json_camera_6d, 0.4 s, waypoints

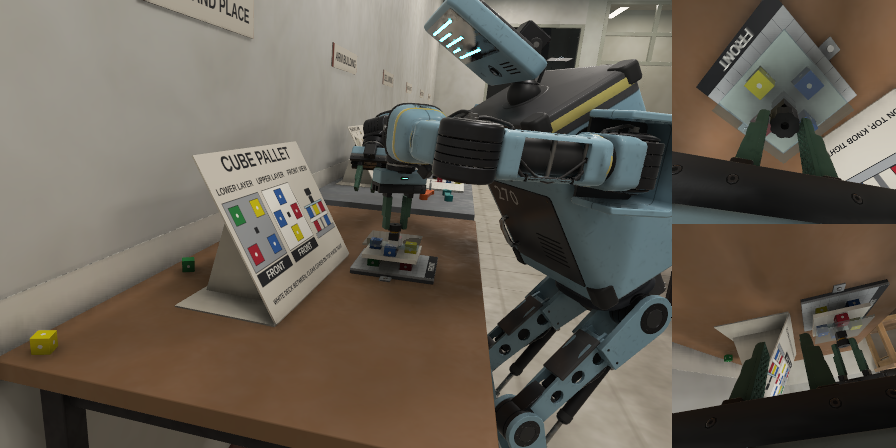R 78 -101 1289, -22 85 -48, 96 11 -24, 34. L 133 -1 1070, -8 97 23, -95 0 -30, 32. Base. Camera 352, 5 -97 -24
{"right": {"position": [0.078, -0.101, 1.289], "rotation": [0.151, 0.518, 0.842, 0.963, 0.113, -0.243], "gripper": 0.034}, "left": {"position": [0.133, -0.001, 1.070], "rotation": [0.293, 0.246, -0.924, -0.953, -0.001, -0.303], "gripper": 0.032}, "base": [0.000, 0.000, 0.000]}

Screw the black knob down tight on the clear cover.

{"right": {"position": [0.079, -0.102, 1.289], "rotation": [0.155, 0.515, 0.843, 0.963, 0.114, -0.246], "gripper": 0.034}, "left": {"position": [0.134, -0.002, 1.071], "rotation": [0.330, 0.246, -0.911, -0.941, 0.008, -0.339], "gripper": 0.038}, "base": [0.000, 0.000, 0.001]}
